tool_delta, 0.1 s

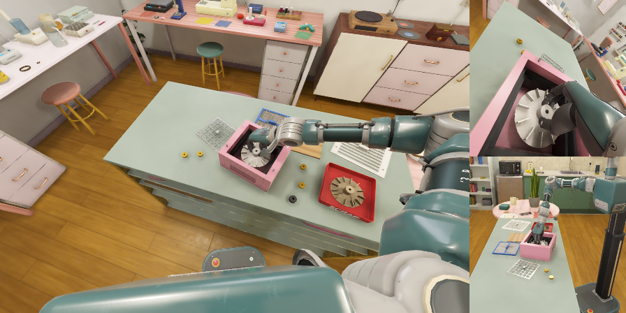R 88 587 391, 0 100 0, -71 0 70, 23, tips 16 28 124, 24 65 126, 6 67 125, -10 43 55, -22 41 51. Base. Head -5 58. Camera 669, 0 85 53, 100 0 0

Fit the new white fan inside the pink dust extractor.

R501499508500500500485t501512497i498495498m500495498r500500500l500500500 B500500500 E501499
